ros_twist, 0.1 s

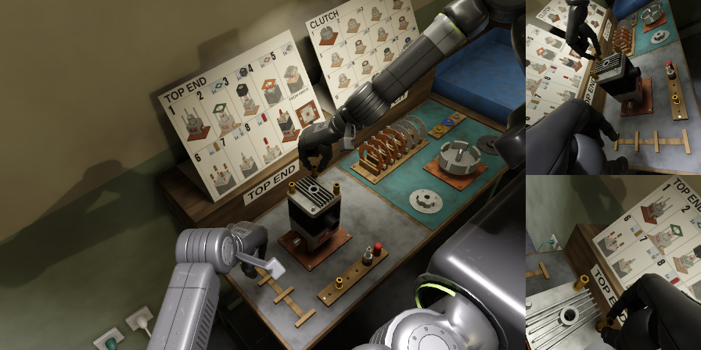R 462 -35 1084, 1 1 -100, 86 52 1, 1, tips 15 35 124, 16 58 125, 7 45 62, -10 43 56, -22 42 51. L 338 237 1092, 0 0 -100, -50 87 0, 13, tips 15 -27 124, 15 -67 126, 7 -43 74, -10 -40 66, -21 -39 60. Base. Camera -42 435 1787, 58 -37 -72, -62 -78 -10

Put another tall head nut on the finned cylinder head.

right_twist: {linear: {x: 0.001, y: -0.003, z: 0.000}, angular: {x: -0.03, y: -0.02, z: -1.85}}
right_gripper: {position: 0.000}
right_thumb: {thumb_x: 0.000, thumb_y: 0.000, thumb_z: 0.000}
right_index: {index_x: 0.000, index_y: 0.000, index_z: 0.000}
right_middle: {middle_x: 0.000, middle_y: 0.000, middle_z: 0.000}
right_ring: {ring_x: 0.000, ring_y: 0.000, ring_z: 0.000}
right_little: {little_x: 0.000, little_y: 0.000, little_z: 0.000}
left_twist: {linear: {x: 0.000, y: 0.000, z: 0.000}, angular: {x: 0.00, y: 0.00, z: 0.00}}
left_gripper: {position: 0.013}
left_thumb: {thumb_x: 0.000, thumb_y: 0.000, thumb_z: 0.000}
left_index: {index_x: 0.000, index_y: 0.000, index_z: 0.000}
left_middle: {middle_x: 0.000, middle_y: 0.000, middle_z: 0.000}
left_ring: {ring_x: 0.000, ring_y: 0.000, ring_z: 0.000}
left_little: {little_x: 0.000, little_y: 0.000, little_z: 0.000}
cmd_vel: {linear: {x: 0.000, y: 0.000}, angular: {z: 0.00}}
